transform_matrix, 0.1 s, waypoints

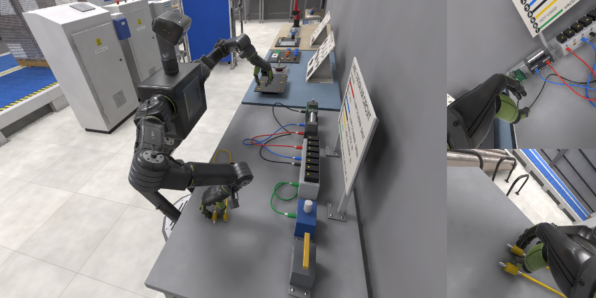R 292 -359 15, 0 0 -100, -98 -21 0, 25, tips 15 27 124, 24 66 125, 6 66 125, -10 40 66, -21 39 59. L 348 310 248, -1 0 -100, -100 -7 1, 24, tips 14 -27 124, 24 -67 125, 6 -67 126, -10 -40 66, -21 -40 59. Base. Camera 542 -861 749, -28 74 -61, 95 30 -8
right matrix: 0.207 -0.978 0.001 0.292 -0.978 -0.207 0.003 -0.359 -0.002 -0.001 -1.000 0.015; gripper: 0.025; thumb: 0.015 0.027 0.124; index: 0.024 0.066 0.125; middle: 0.006 0.066 0.125; ring: -0.010 0.040 0.066; little: -0.021 0.039 0.059
left matrix: 0.066 -0.998 -0.006 0.348 -0.998 -0.066 0.001 0.310 -0.001 0.006 -1.000 0.248; gripper: 0.024; thumb: 0.014 -0.027 0.124; index: 0.024 -0.067 0.125; middle: 0.006 -0.067 0.126; ring: -0.010 -0.040 0.066; little: -0.021 -0.040 0.059
base: 0.000 0.000 0.000

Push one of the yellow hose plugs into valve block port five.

right matrix: 0.208 -0.978 -0.004 0.292 -0.978 -0.208 -0.002 -0.359 0.001 0.004 -1.000 0.014; gripper: 0.022; thumb: 0.015 0.030 0.124; index: 0.024 0.064 0.125; middle: 0.006 0.064 0.125
left matrix: 0.069 -0.998 -0.003 0.348 -0.998 -0.069 0.006 0.310 -0.007 0.003 -1.000 0.249; thumb: 0.015 -0.027 0.124; middle: 0.005 -0.066 0.126; little: -0.022 -0.040 0.059
